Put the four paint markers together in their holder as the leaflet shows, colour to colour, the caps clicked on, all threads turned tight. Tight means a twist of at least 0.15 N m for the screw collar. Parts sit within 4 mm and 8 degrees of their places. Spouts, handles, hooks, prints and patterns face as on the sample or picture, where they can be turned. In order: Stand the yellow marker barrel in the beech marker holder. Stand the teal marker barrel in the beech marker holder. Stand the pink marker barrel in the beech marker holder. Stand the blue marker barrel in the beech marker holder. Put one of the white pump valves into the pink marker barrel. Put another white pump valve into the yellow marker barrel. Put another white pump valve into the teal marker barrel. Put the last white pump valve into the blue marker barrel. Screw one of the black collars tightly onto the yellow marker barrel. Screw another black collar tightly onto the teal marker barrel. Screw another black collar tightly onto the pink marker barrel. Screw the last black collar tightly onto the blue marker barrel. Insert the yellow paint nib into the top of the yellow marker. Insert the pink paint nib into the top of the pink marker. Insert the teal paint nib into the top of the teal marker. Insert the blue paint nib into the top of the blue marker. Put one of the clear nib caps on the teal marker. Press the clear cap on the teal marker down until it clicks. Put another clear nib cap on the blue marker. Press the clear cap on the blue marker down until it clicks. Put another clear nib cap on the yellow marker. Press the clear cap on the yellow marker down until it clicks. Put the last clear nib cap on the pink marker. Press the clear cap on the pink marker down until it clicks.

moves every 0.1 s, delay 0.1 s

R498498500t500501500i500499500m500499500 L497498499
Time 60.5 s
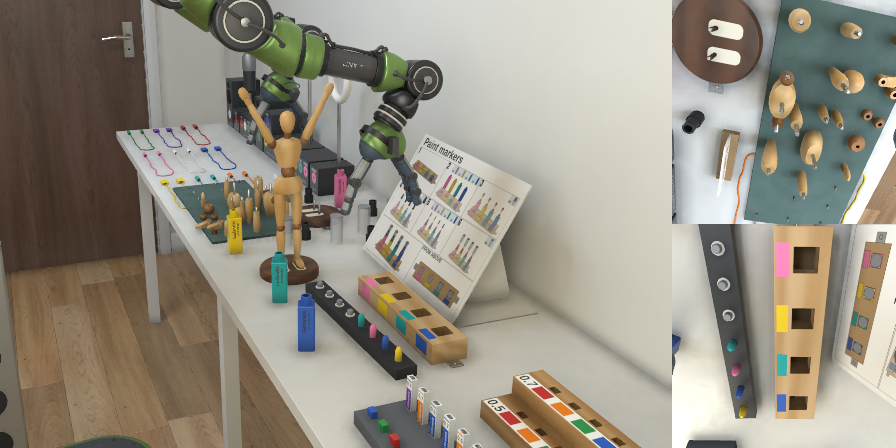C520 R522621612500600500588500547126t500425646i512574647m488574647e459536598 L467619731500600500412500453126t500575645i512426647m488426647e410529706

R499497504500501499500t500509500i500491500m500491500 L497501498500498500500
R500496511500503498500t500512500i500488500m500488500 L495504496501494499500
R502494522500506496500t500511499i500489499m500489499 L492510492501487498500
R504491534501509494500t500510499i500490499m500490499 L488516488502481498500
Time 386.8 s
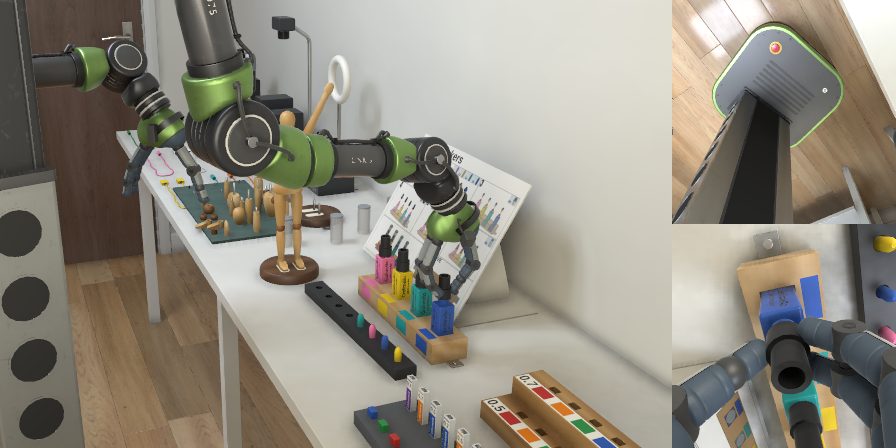C520 R548645568494600499404494472015t500484645i512516646m488516646e465566517 L423615607500600500596500471126t500575645i512426647m488426647e338548560

hold
hold
hold
hold
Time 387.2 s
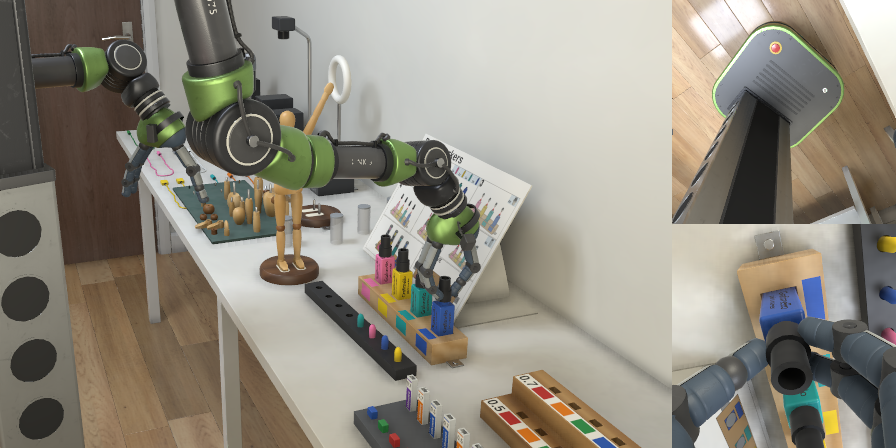C520 R548646568494600499404494472015t500484645i512516646m488516646e465566517 L423615606500600500596500471126t500575645i512426647m488426647e338548560

R500502499500512500500
R499502499500525501500
R499502499500543501500
R499502499500557500500
R500502498500568500500
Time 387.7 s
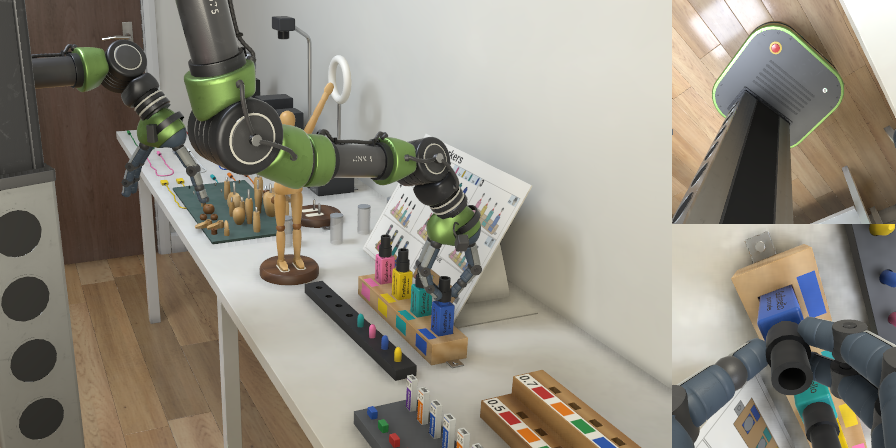C520 R548646568493600501400493493015t500484645i512516646m488516646e466565518 L423615606500600500596500471126t500575645i512426647m488426647e338548560

R500502498499573499500
R500502498499576500500
R500502498499576500500
R499502499499576500500
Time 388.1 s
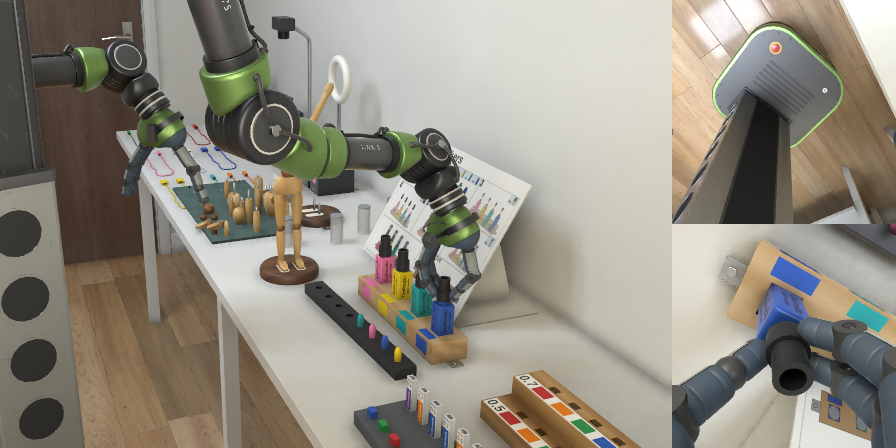C520 R548646567496600506431493572015t500484645i512516646m488516646e475562526 L423615606500600500596500471126t500575645i512426647m488426647e338548560

R499502498499576500500
R498501498499576501500
R498501498499576501500
R498501499499576501500
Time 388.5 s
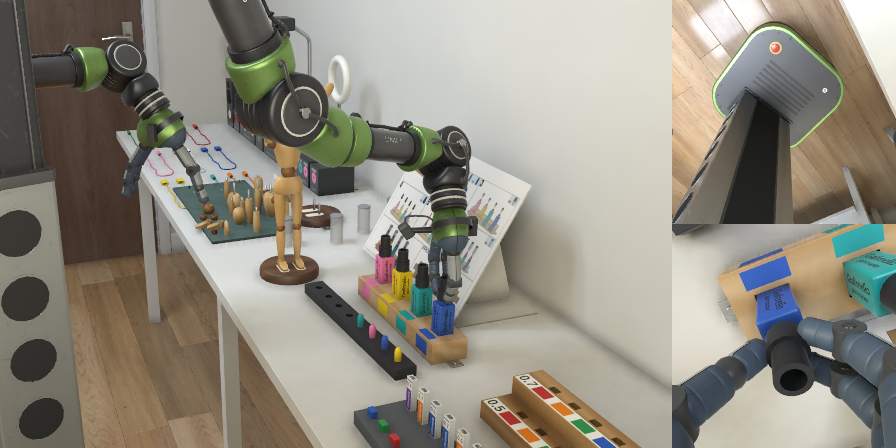C520 R548646567502600508497492600015t500484645i512516646m488516646e482559532 L423615606500600500596500471126t500575645i512426647m488426647e337548560

R498501499499576501500
R498501499500576501500
R498501499500576501500
R498501499501576501500
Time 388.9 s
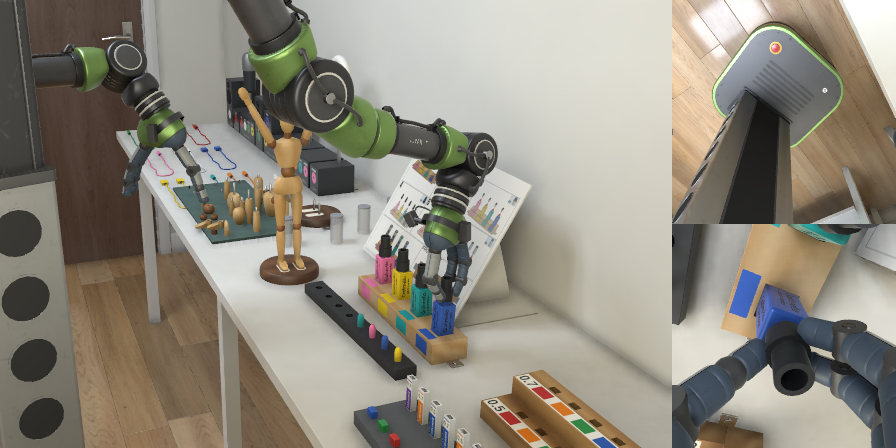C520 R548646567507600504572493569015t500484645i512516646m488516646e491555534 L423615607500600500596500471126t500575645i512426647m488426647e338548560

R498501500501576501500
R498501500501576501500
R498501500501576501500
R499501500501576501500
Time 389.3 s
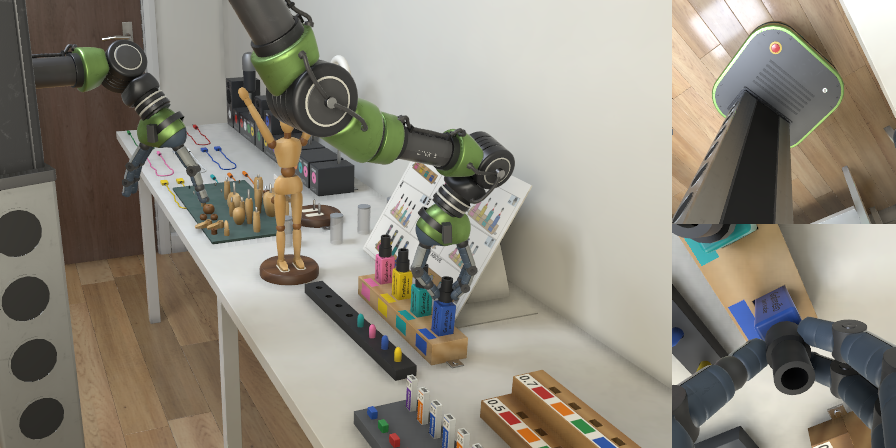C520 R547646567507600498599493493015t500484645i512516646m488516646e491556529 L423615607500600500596500471126t500575645i512426647m488426647e338548560

R499501501501576500500
R499501501501577500500
R499501500501577500500
R499501500501576500500
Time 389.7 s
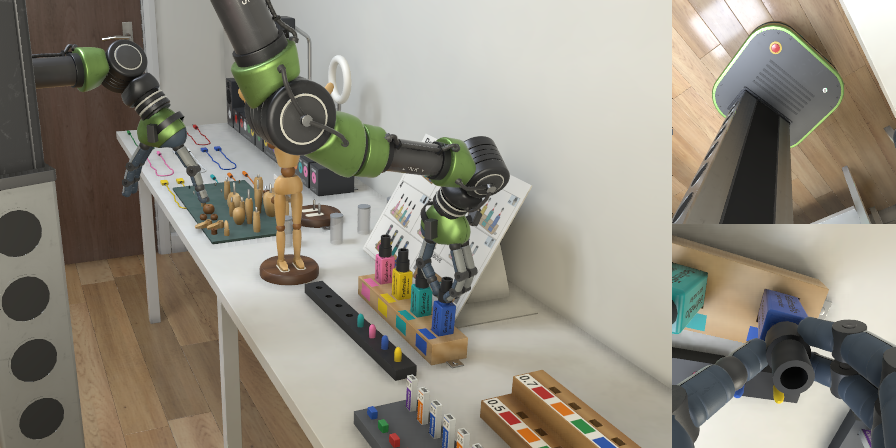C520 R547646568503600493553493415015t500484645i512516646m488516646e480562521 L423615607500600500596500471126t500575645i512426647m488426647e338548560

R499501500501576500500
R500500500501574499500
R500500501501572499500
R500500501501563498500
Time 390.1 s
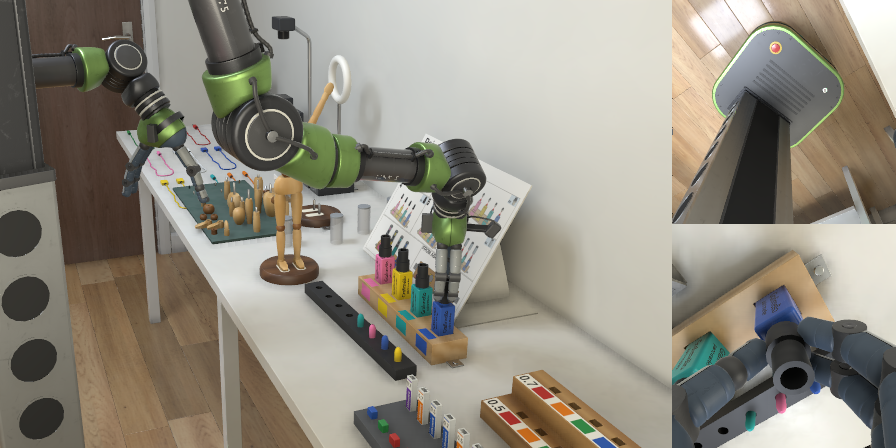C520 R547646568497600493483492402015t500484645i512516646m488516646e472564518 L423615607500600500596500471126t500575645i512426647m488426647e338548560

R500500501501553498500
R500500501501536498500
hold
hold
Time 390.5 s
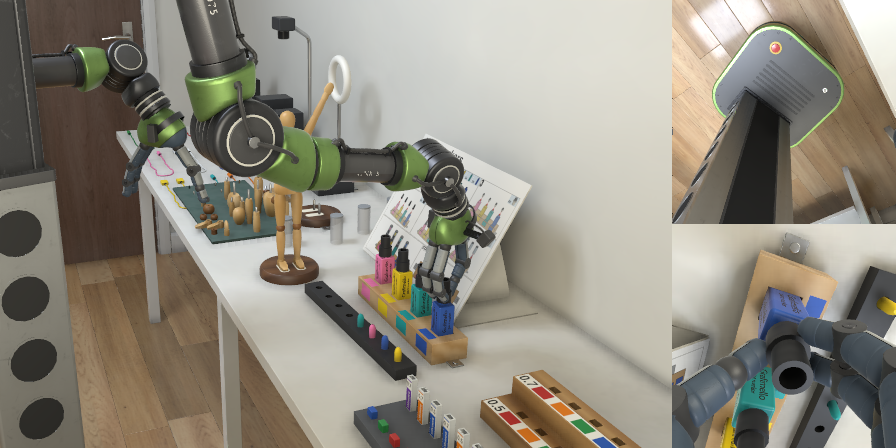C520 R548646568494600496428493431015t500484645i512516646m488516646e466566516 L423615607500600500596500471126t500575645i512426647m488426647e338548560

hold
R500500500500501500500
hold
hold
hold
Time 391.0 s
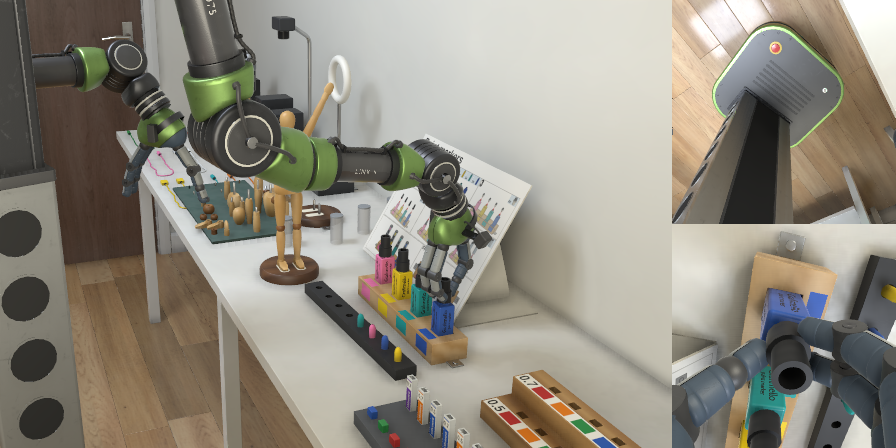C520 R548646568495600497423494436015t500484645i512516646m488516646e466566516 L423615606500600500596500471126t500575645i512426647m488426647e338548560

Rt500509496i500493498m500492497
R499500500t500502499i500498499m500498499
Rt500499500i500501500m500501500
R499500499500498500500t500498500i500502500m500502500
R499500499500488500500t500497500i500503500m500503500
R499500499500476500500t500495500i500505500m500505500
R499499499500460500500t500495500i500505500
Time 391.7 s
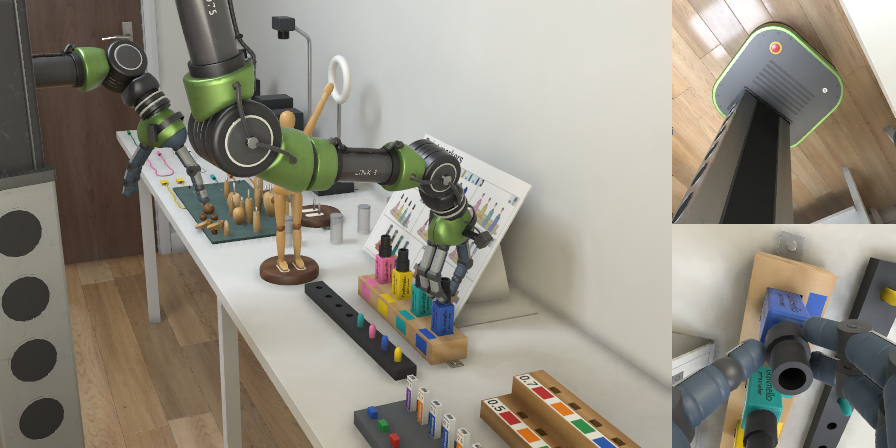C520 R547646568495600496430493429024t500480645i512521646m488520647e466566516 L423615607500600500596500471126t500575645i512426647m488426647e338548560

R499499500500447500500i500502500
R498499500500437500500
R498499500501432500500
R499498500501429500500
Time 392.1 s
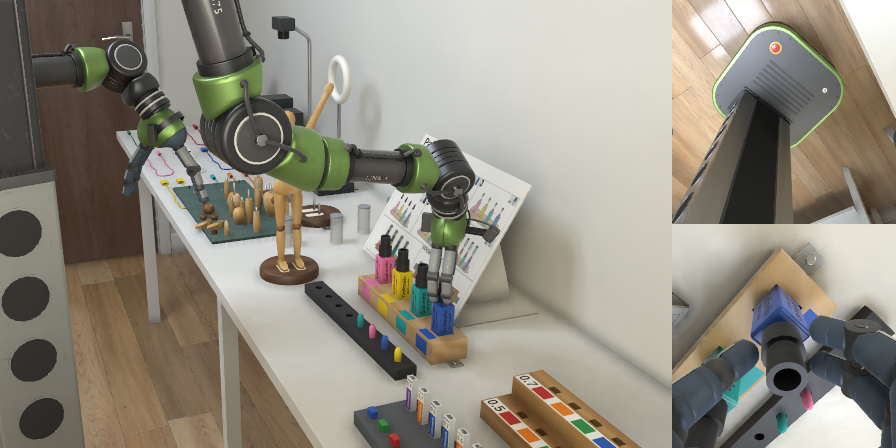C520 R547646568497600493476492403029t500476645i512523646m488523647e469565517 L423615606500600500596500471126t500575645i512426647m488426647e338548560

R500499499501428501500
R500499499501427501500
R499499499501427501500
R499498499501427501500
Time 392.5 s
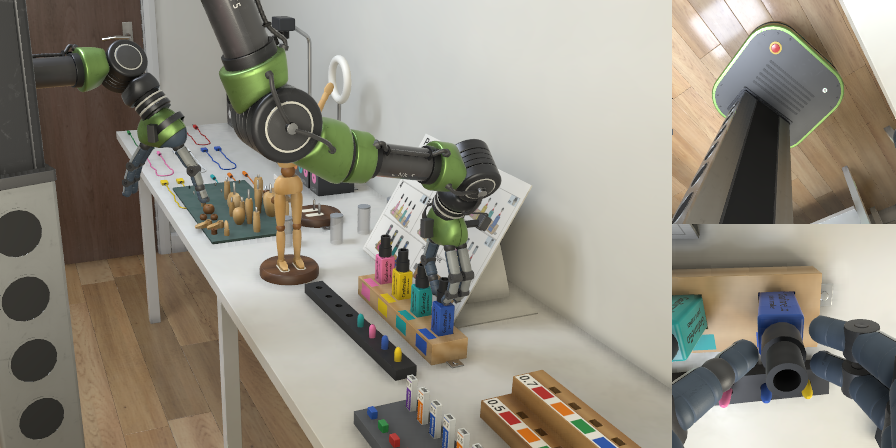C520 R547646567503600493553493416029t500476645i512523646m488523647e480562521 L423615607500600500596500471126t500575645i512426647m488426647e338548560

R499498498500427501500
R499498498500427501500
R499499498500427501500
R499499499500428501500
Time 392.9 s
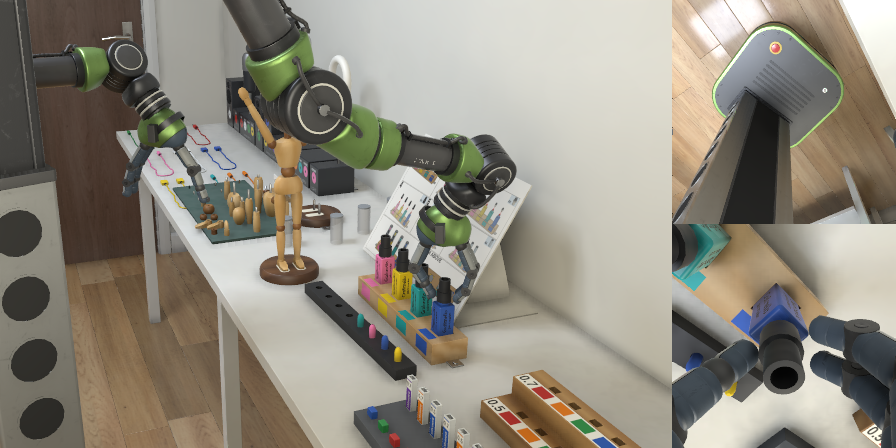C520 R547646567507600498598493481029t500476645i512523646m488523647e489557527 L423615607500600500596500471126t500575645i512426647m488426647e337548560

R499499499500428501500
R499498500499428501500
R500498500499427501500
R500498500499427501500
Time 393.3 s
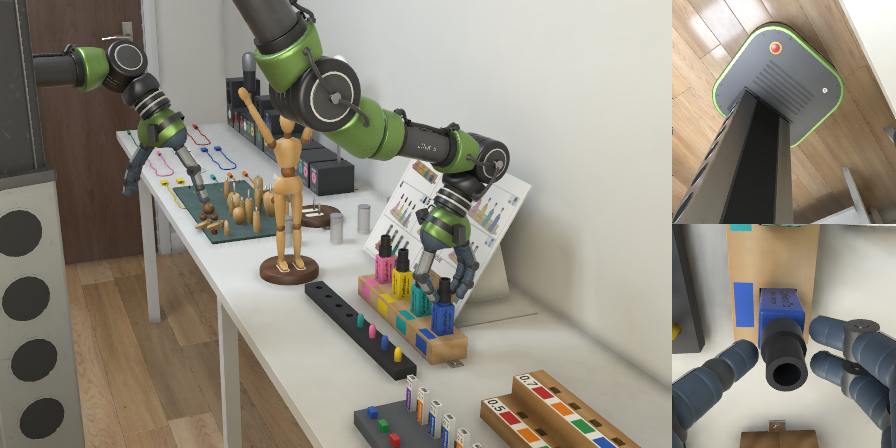C520 R548646567505600504575494566029t500476645i512523646m488523647e491554533 L423615607500600500596500471126t500575645i512426647m488426647e337548560

R500499499500427501500
R500499499500427500500
R499499499500427500500
R500499500500427500500
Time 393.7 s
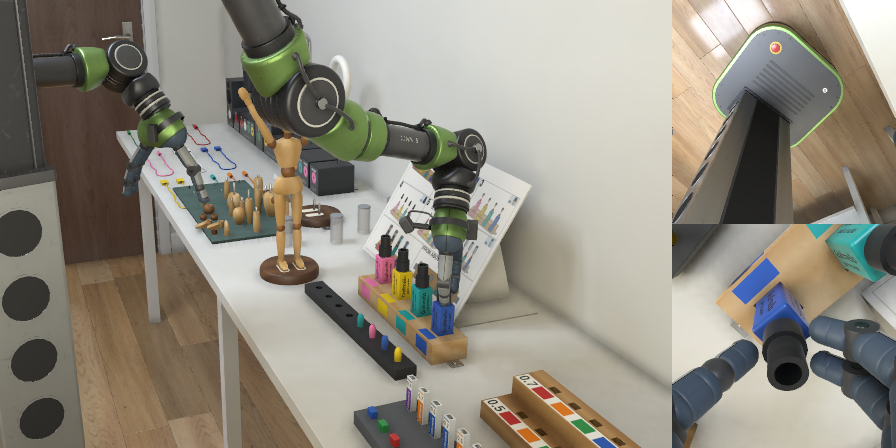C520 R548646567501600507514493599029t500476645i512523646m488523647e487556533 L423615607500600500596500471126t500575645i512426647m488426647e337548560

R499499500500428500500
R499499499500437500500
R499499499500448499500
R500499499500466499500
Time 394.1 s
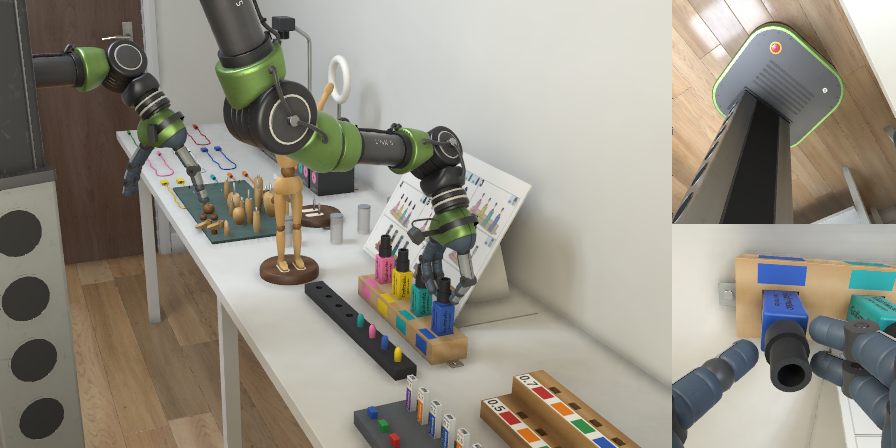C520 R548646567495600506442493581029t500476645i512523646m488523647e477561528 L423615607500600500596500471126t500575645i512426647m488426647e337548560

hold
hold
hold
hold
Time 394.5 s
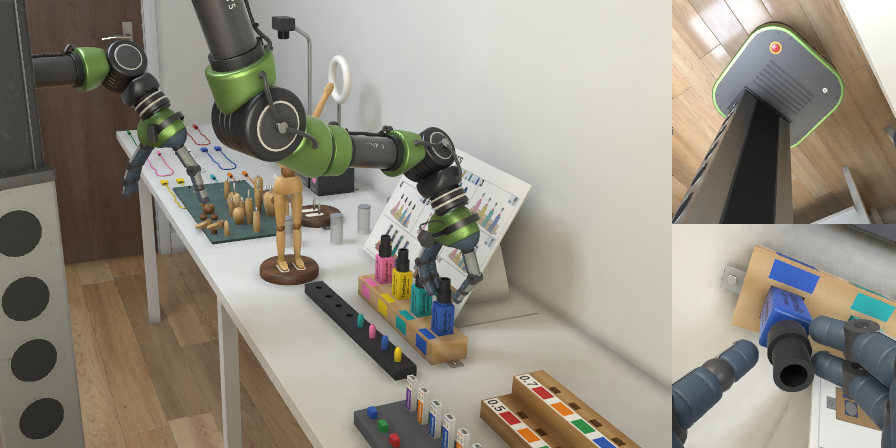C520 R548646567495600505425493566029t500476645i512523646m488523647e473563525 L423615607500600500596500471126t500575645i512426647m488426647e338548560

Rt500502500i500498500m500497500
Rt500504500i500496500m500495500
Ri500496500m500495500
R499499500500502500500t500504500i500496500m500495500
R499499500500511500500t500504500i500496500m500495500
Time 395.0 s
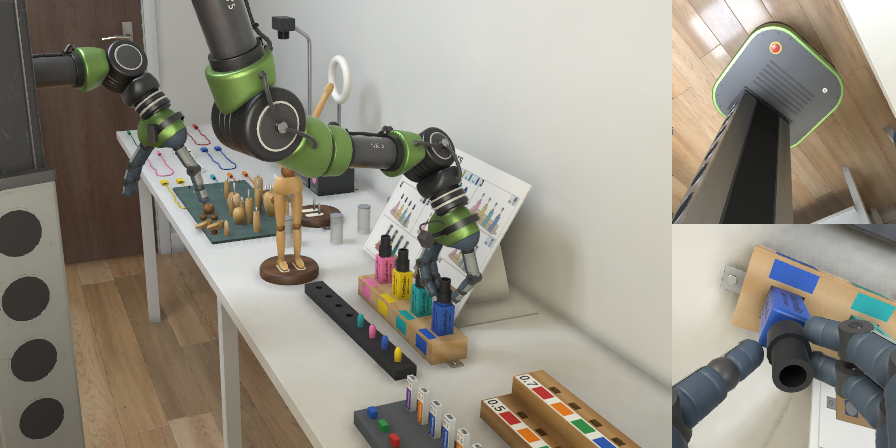C520 R548646567495600505425493566022t500480645i512519646m488518647e473563525 L423615607500600500596500471126t500575645i512426647m488426647e338548560

R499500500500524500500t500504500i500496500
R498500499500542500500t500502499i500498499m500498499
R498500499500557500500t500507497i500495498m500494497
R498500499500567500500t500513494i500491496m500489495
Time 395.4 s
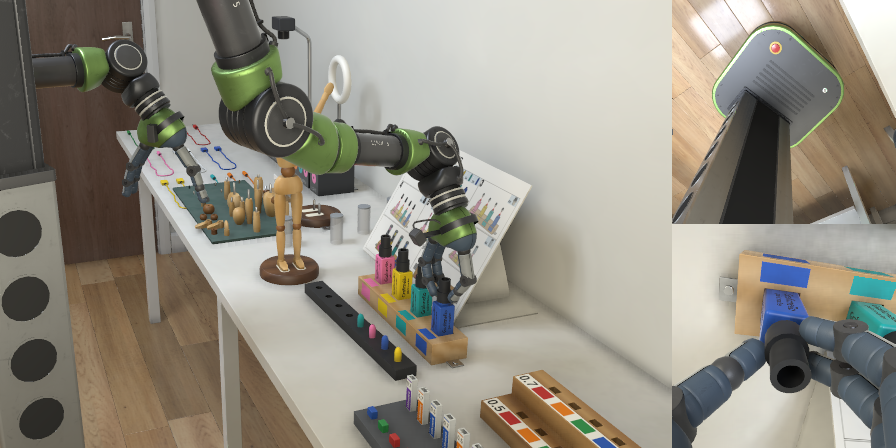C520 R548646567497600507455493589017t500482645i512517646m488516646e477561528 L423615607500600500596500471126t500575645i512426647m488426647e338548560

R498499499500571500500i500490497
R498499499500572500500t500513495i500490497m500489496
R498499499500572501500
R498499499500572501500
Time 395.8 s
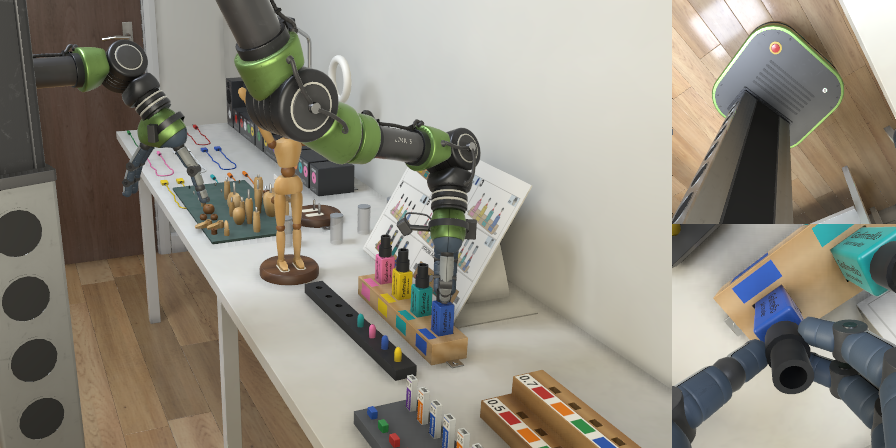C520 R547646567502600508523492597015t500483644i512517646m488515646e484558532 L423615607500600500596500471126t500575645i512426647m488426647e338548560

R498499500500572501500
R498499500499573501500
R499499500499573501500
R499499500500573501500
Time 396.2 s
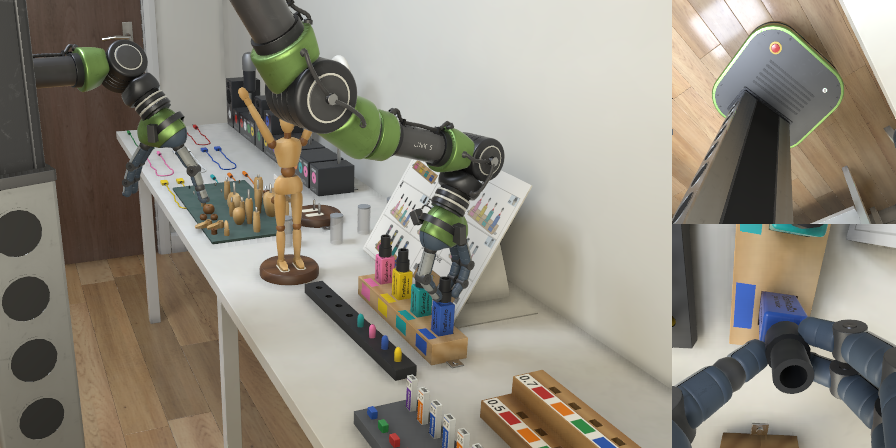C520 R547646567507600504586492551015t500483644i512517646m488515646e491555533 L423615607500600500596500471126t500575645i512426647m488426647e337548560

R499499500500573500500
R499499500501573500500
R499499501501573500500
R499499501501573500500
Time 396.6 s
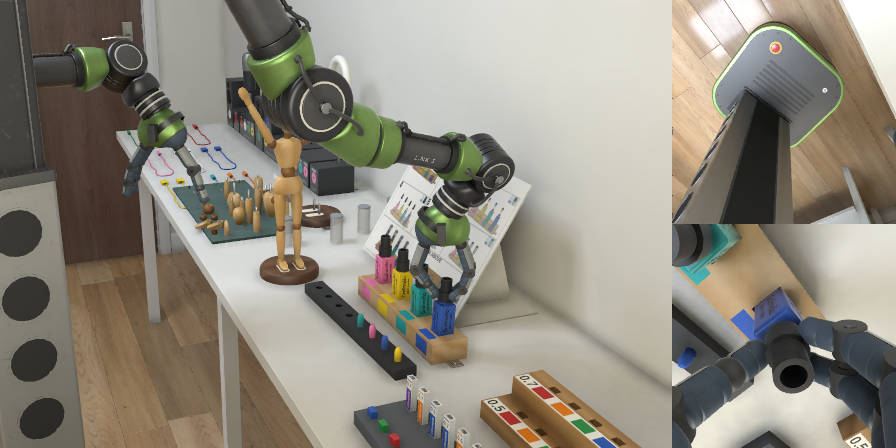C520 R547646568507600498596492473015t500483644i512517646m488515646e490557528 L423615607500600500596500471126t500575645i512426647m488426647e337548560

R499499501501572500500
R500499500501572500500
R500499500501573500500
R500499500501573500500
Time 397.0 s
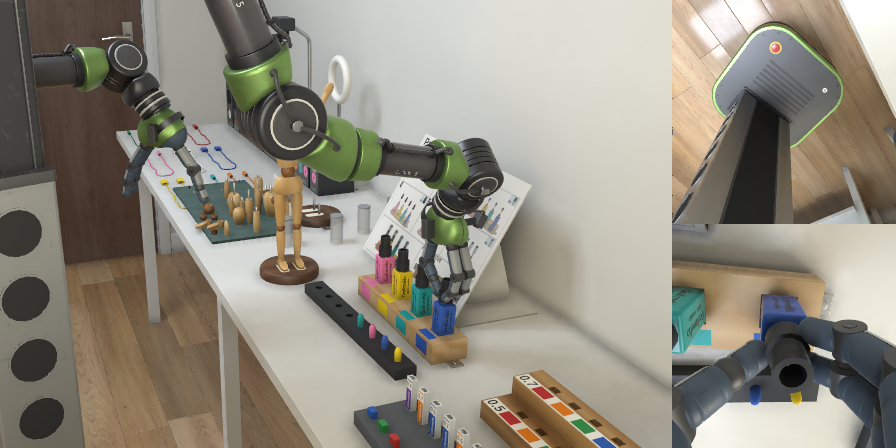C520 R548646568504600493547492412015t500483644i512517646m488515646e481561522 L423615607500600500596500471126t500575645i512426647m488426647e338548560

R500499500501573500500
R500499500501570499500
R500499500501568499500
R500499501501559499500t500512496i500489496
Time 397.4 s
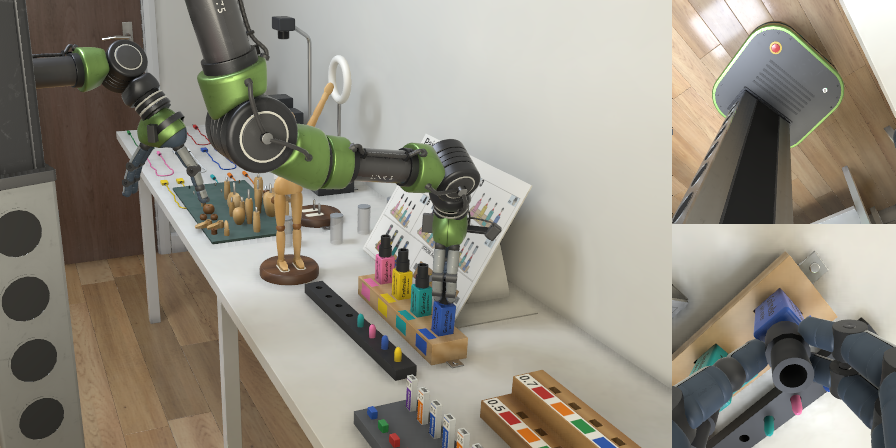C520 R548646567497600492469492405015t500483644i512517646m488515646e471565518 L423615607500600500596500471126t500575645i512426647m488426647e338548560

R500499501501549499500
R501499501501533499500
hold
hold
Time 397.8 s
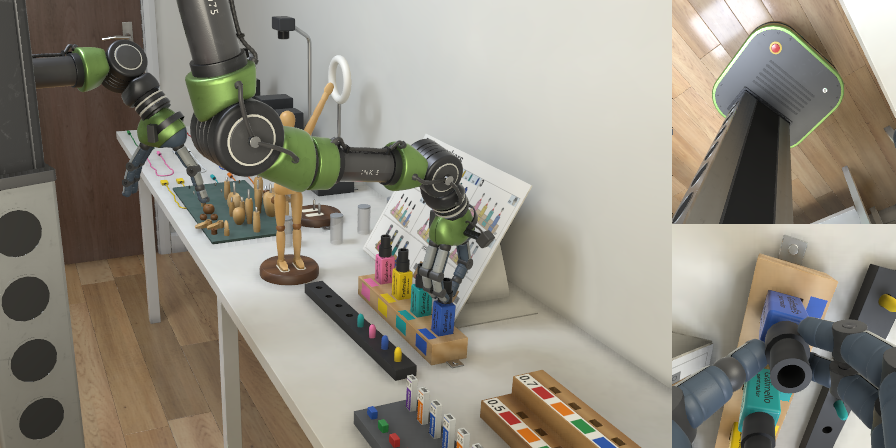C520 R548646568494600495426493433015t500483644i512516646m488515646e467565517 L423615607500600500596500471126t500575645i512426647m488426647e338548560

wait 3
Rt500507498i500493498m500494498
Rt500501500i500499500m500499500
Rt500499500i500501500m500501500
R499499500500498500500t500498500i500503500m500502500
R499499500500489500500t500497500i500504500m500503500
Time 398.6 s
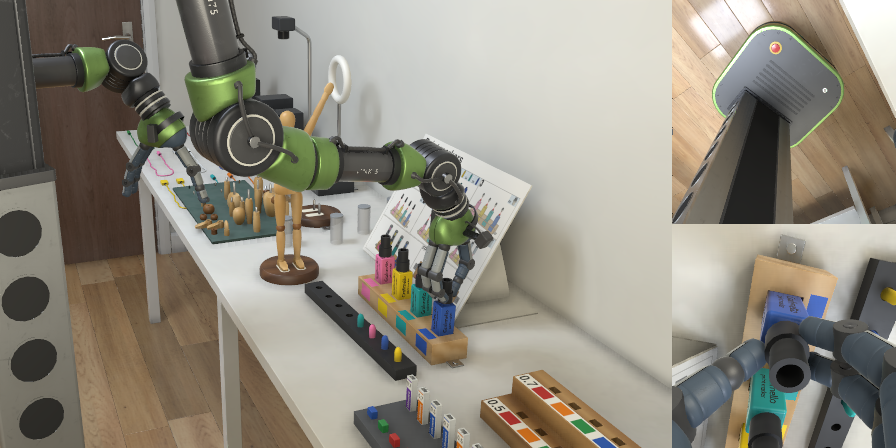C520 R548646568495600496424493436018t500482645i512517646m488516646e466566517 L423615607500600500596500471126t500575645i512426647m488426647e338548560

R499499500500477500500t500497500m500503500
R498500500500461500500m500503500
R498500499500447500500
R498500500500437500500
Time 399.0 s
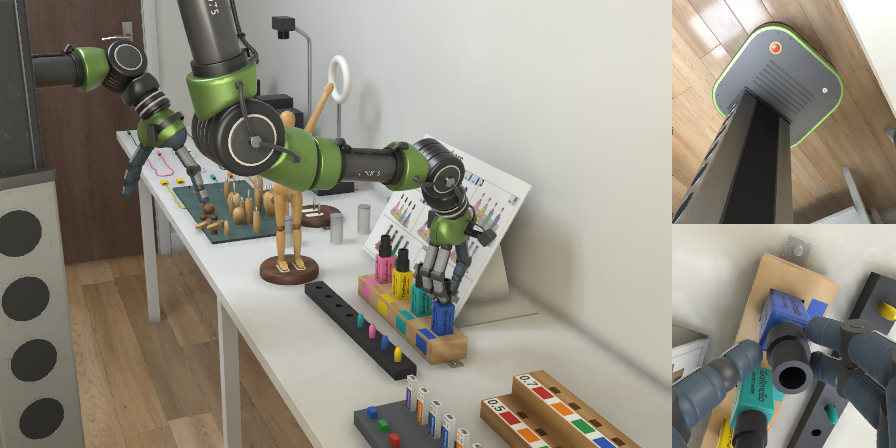C520 R548646568495600494438492422025t500479645i512521647m488519646e467565517 L423615607500600500596500471126t500575645i512426647m488426647e338548560

R499499500501431500500i500501500m500502500
R499499501501428500500t500499500m500502500
R499499501501427500500t500498500i500501500m500502500
R498499500501427501500i500501500
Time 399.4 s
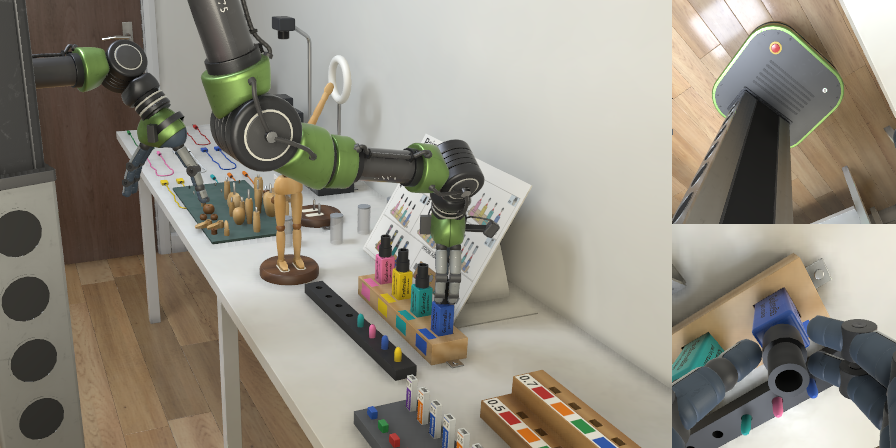C520 R547646568500600492506492401027t500478645i512522647m488521646e474564519 L423615606500600500596500471126t500575645i512426647m488426647e338548560

R498498500501427501500
R498498499501428501500
R498498499500428501500
R498499499500428501500
